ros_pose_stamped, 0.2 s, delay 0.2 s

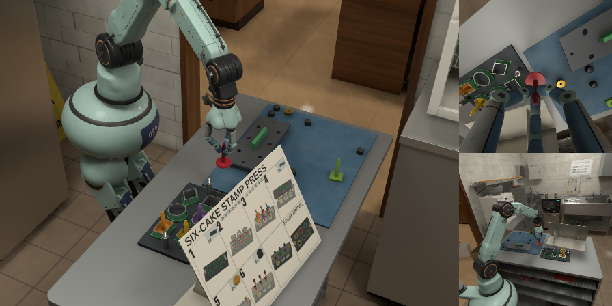R 436 -284 158, 1 0 -100, 93 37 1, 6, tips 0 -11 146, 10 5 147, -10 6 146. Base. Camera 859 -1611 1211, -23 76 -61, 95 30 2
pose: {position: {x: 0.4362, y: -0.2836, z: 0.1583}, orientation: {x: 0.559, y: 0.829, z: 0.002, w: 0.003}}
gripper: {position: 0.0063}
thumb: {thumb_x: 0.0000, thumb_y: -0.0107, thumb_z: 0.1461}
index: {index_x: 0.0096, index_y: 0.0053, index_z: 0.1465}
middle: {middle_x: -0.0103, middle_y: 0.0059, middle_z: 0.1465}
base: {forward: 0.0000, left: 0.0000, turn_left: 0.000}

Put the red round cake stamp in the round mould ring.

pose: {position: {x: 0.3892, y: -0.3725, z: 0.1482}, orientation: {x: 0.560, y: 0.829, z: -0.001, w: 0.003}}
gripper: {position: 0.0000}
thumb: {thumb_x: 0.0000, thumb_y: 0.0005, thumb_z: 0.1400}
index: {index_x: -0.0073, index_y: -0.0029, index_z: 0.1365}
middle: {middle_x: 0.0065, middle_y: -0.0033, middle_z: 0.1360}
